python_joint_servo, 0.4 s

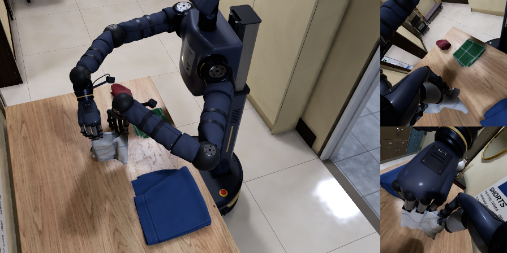R joints 87 -8 -81 54 108 -59 -33, 534 233 994, -5 14 -99, 1 99 14, 0, tips 15 36 125, 22 50 126, 5 52 127, -12 47 121, -28 49 109. L joints 72 64 -58 113 106 -83 -42, 440 232 994, 6 14 -99, 0 99 14, 0, tips 19 -40 125, 21 -53 126, 5 -47 125, -12 -47 122, -28 -49 109. Torso joints 652. Base. Camera 552 1165 2046, -25 -62 -74, -95 31 6
right.servo_j([1.525, -0.141, -1.408, 0.944, 1.884, -1.021, -0.581])
right.gripper.move(0.000)
right.move_thumb(0.015, 0.036, 0.125)
right.move_index(0.022, 0.050, 0.126)
right.move_middle(0.005, 0.052, 0.127)
right.move_ring(-0.012, 0.047, 0.121)
right.move_little(-0.028, 0.049, 0.109)
left.servo_j([1.252, 1.109, -1.017, 1.977, 1.845, -1.456, -0.735])
left.gripper.move(0.000)
left.move_thumb(0.019, -0.040, 0.125)
left.move_index(0.021, -0.053, 0.126)
left.move_middle(0.005, -0.047, 0.125)
left.move_ring(-0.012, -0.047, 0.122)
left.move_little(-0.028, -0.049, 0.109)
torso.move(0.652)
base.move(0.000, 0.000, 0.000)

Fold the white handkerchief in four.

right.servo_j([1.528, -0.127, -1.409, 0.971, 1.880, -1.017, -0.568])
right.move_thumb(0.019, 0.070, 0.108)
right.move_index(0.018, 0.030, 0.117)
right.move_middle(0.005, 0.039, 0.120)
right.move_little(-0.028, 0.050, 0.109)
left.servo_j([1.256, 1.110, -1.015, 1.991, 1.845, -1.457, -0.722])
left.move_thumb(0.019, -0.074, 0.107)
left.move_index(0.019, -0.032, 0.117)
left.move_middle(0.005, -0.038, 0.120)
base.move(-0.029, 0.001, -0.080)
